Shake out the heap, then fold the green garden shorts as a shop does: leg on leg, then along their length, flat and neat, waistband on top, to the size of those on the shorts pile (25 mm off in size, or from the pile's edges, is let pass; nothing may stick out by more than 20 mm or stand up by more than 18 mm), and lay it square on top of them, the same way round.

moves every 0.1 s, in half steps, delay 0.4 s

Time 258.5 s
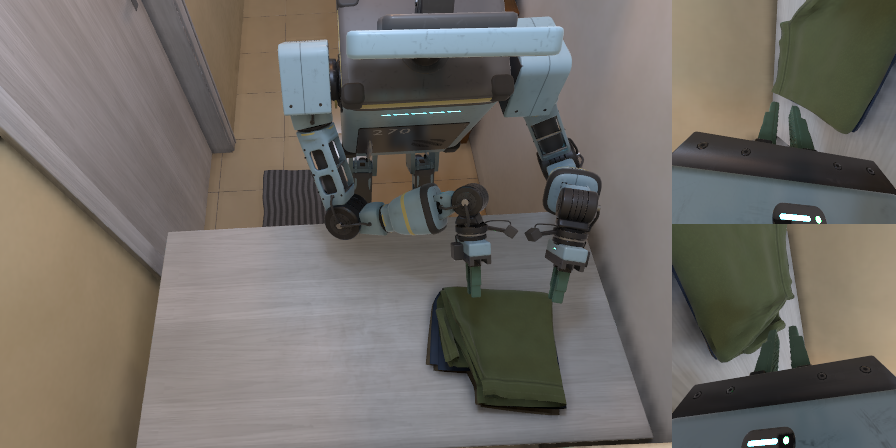C562 R570746330506562421505421439015e500749385 L614746327484562423512579560016e645758428

R498490489
R499498502500500500500
hold
R501504498501500498500
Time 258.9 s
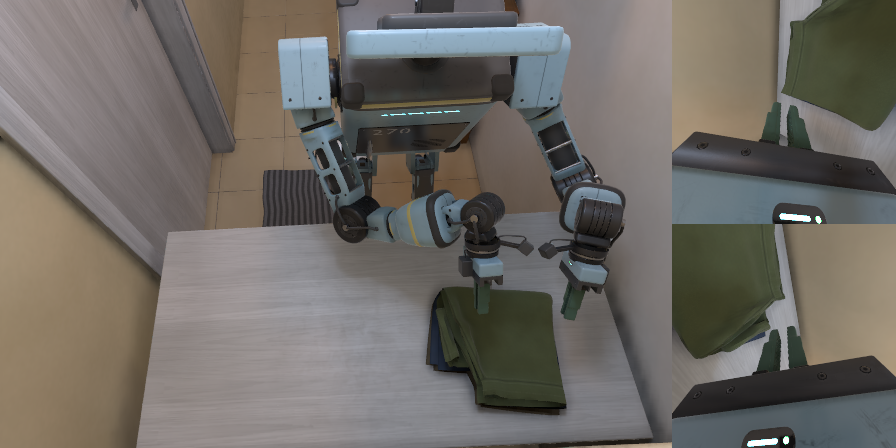C562 R569734318506573432506432427011e506737377 L614735315487573433515568572011e645747403

R500520493511496496500e490496493
R498536489522492494503e479492484
R498542486529492492500e477488480
R500544487530490490500e479488481 L500500500
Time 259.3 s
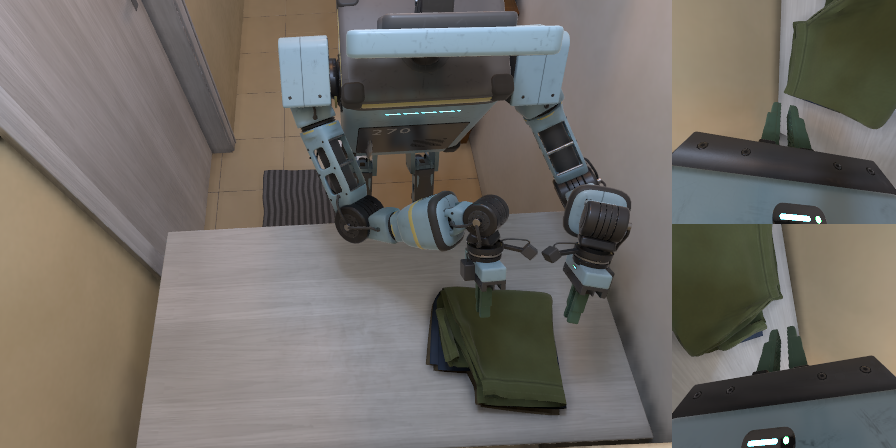C562 R569733317505574433506433426011e507736376 L613733314487574434515567573011e645745401

R498540486529490492500e479486481
R497542488529490492500e482486484
R498542489529490492500e490488490
R498540486529492492503
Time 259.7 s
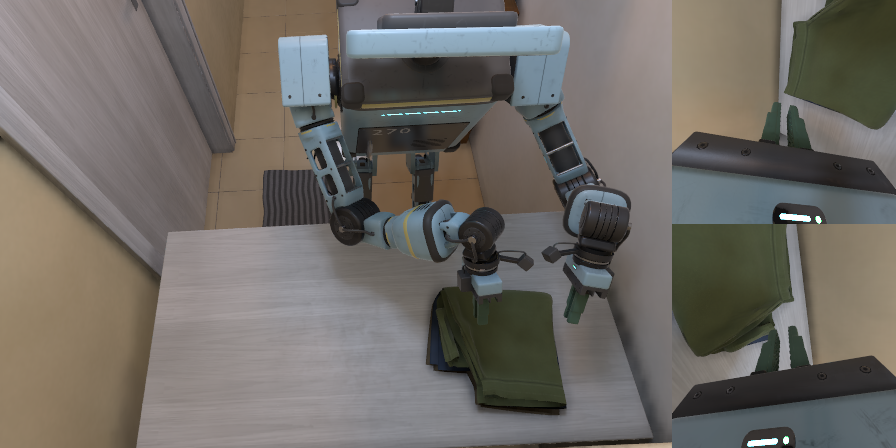C562 R569740315511583445506444417014e503734374 L613733314487574434515567573011e645745401

R498540486529492492500
R498540486527490491500
R497540488527490491500
R497538488529490492503
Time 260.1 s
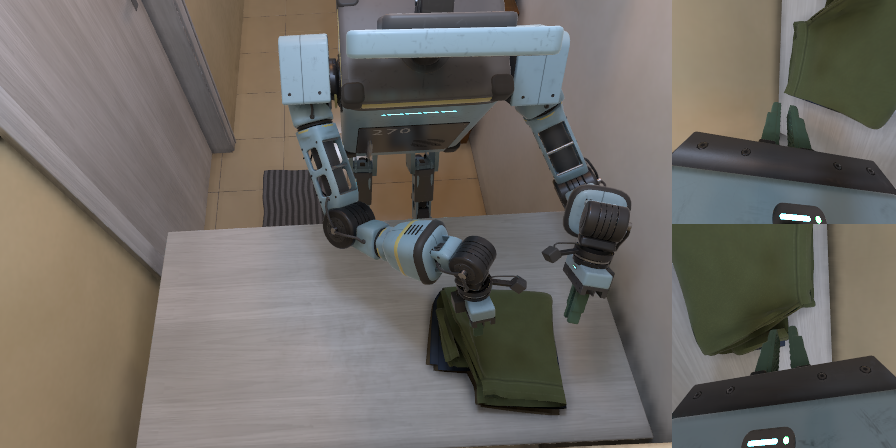C562 R568749312520592465510463408014e500731370 L613733314487574434515567573011e645745401

R498538489529492492500
R498538489526492492500
R499540492515494496500
R499540494
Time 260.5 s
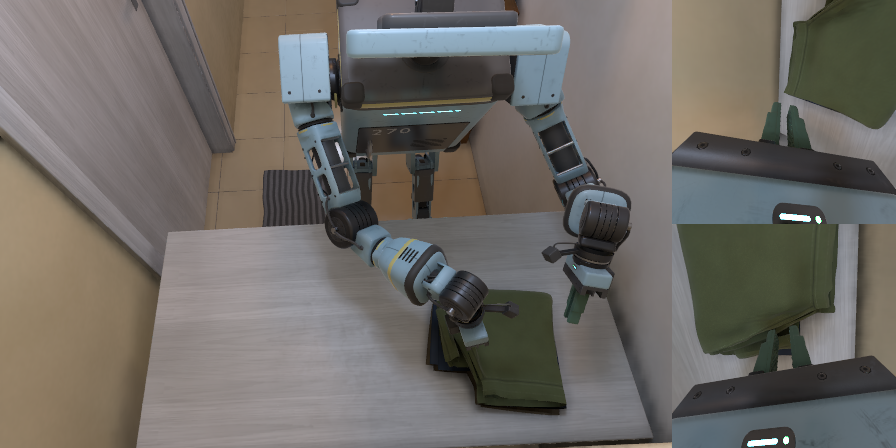C562 R568756309527595485514480403017e501728369 L614733314487574434515567573011e645745401

R498542499
R498540499
R501524498
R501508498
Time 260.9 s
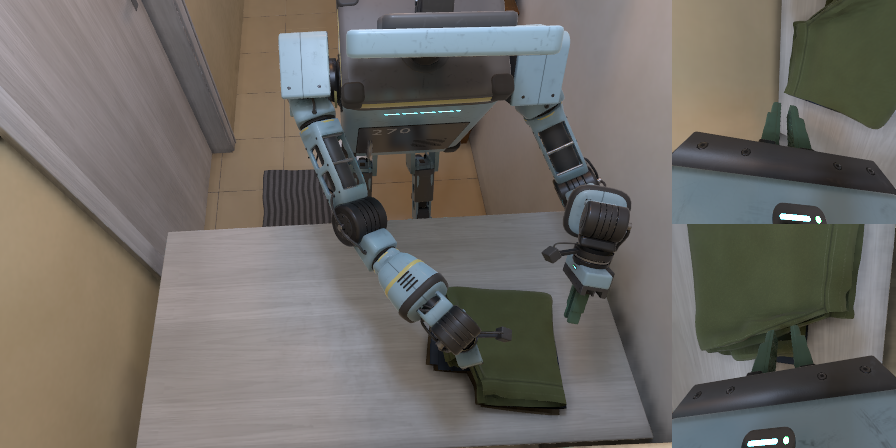C562 R568766307534594507520500402020e506719367 L614733314487574434515567573011e645745401

hold
hold
R484508498
R471516495
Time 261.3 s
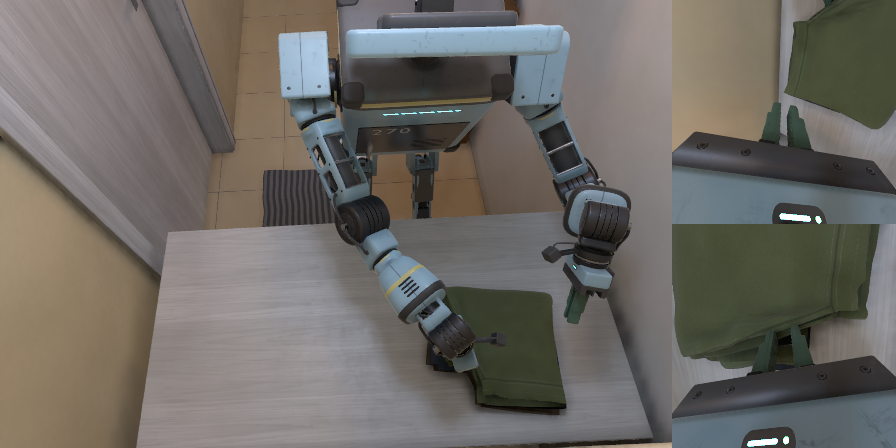C562 R568774306533594507520500402020e507720367 L613733314487574434515567573011e645745401

R466520495
R469518494
R469514494
R472510494
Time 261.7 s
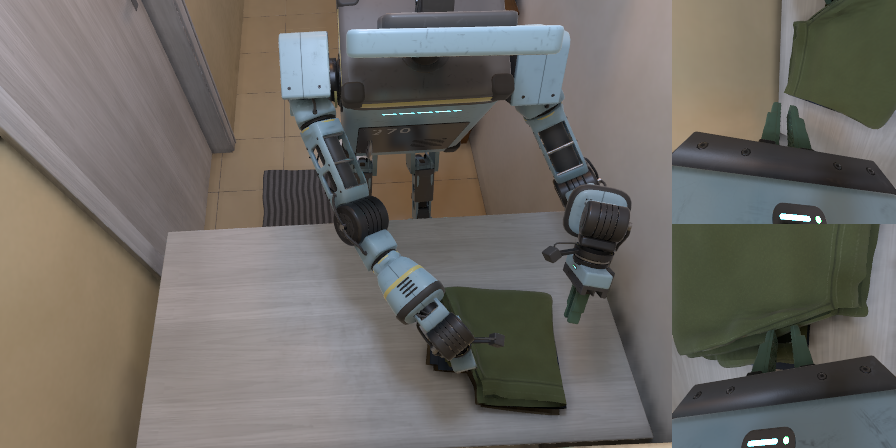C562 R565775306533594506520500402020e506721367 L614733314487574434515567573011e645745401

R474506495
R474502495
R475502493
R476502495
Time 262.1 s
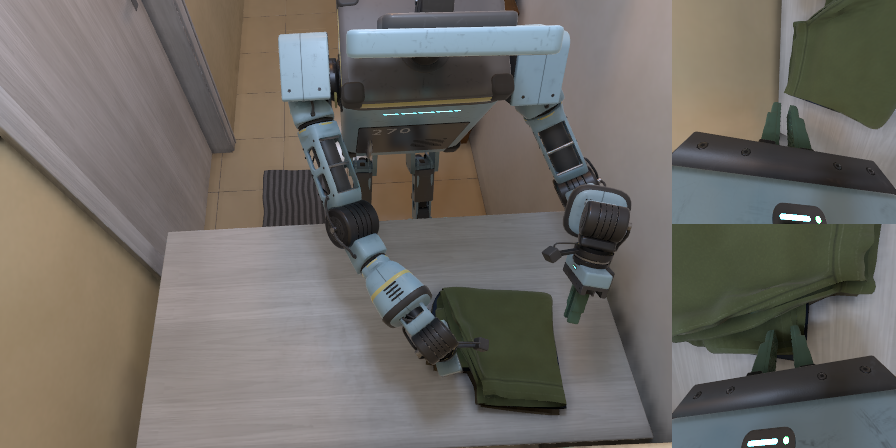C562 R559778305533594507520500402020e501725367 L614733314487574434515567573011e645745401

R475502496
R478500496
R479500494
R478500496
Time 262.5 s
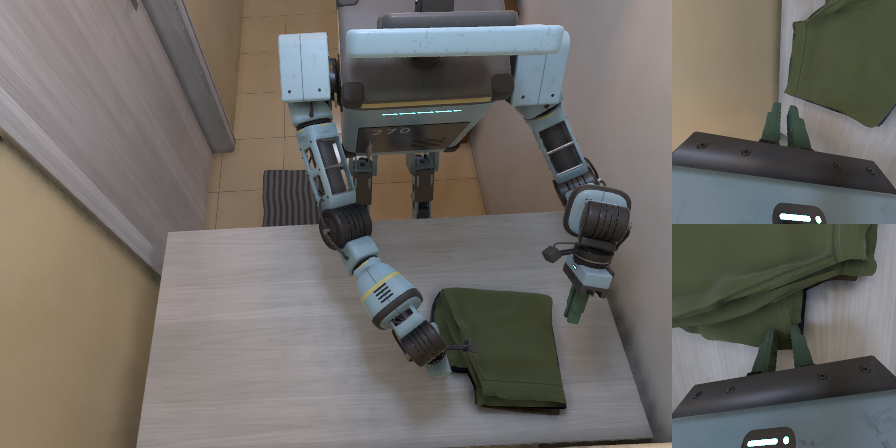C562 R554778304533594506520500402020e498727367 L613733314487574434515567573011e645745401

R476500495
R476498495
R469488494
R465476493
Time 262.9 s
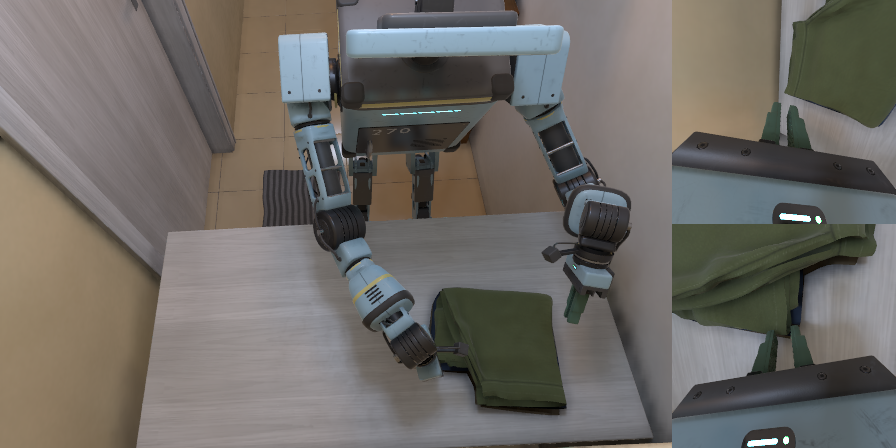C562 R549779303533594507520500402020e494728367 L613733314487574434515567573011e645745401

R477458497
R493444502
R502436504
R502442504
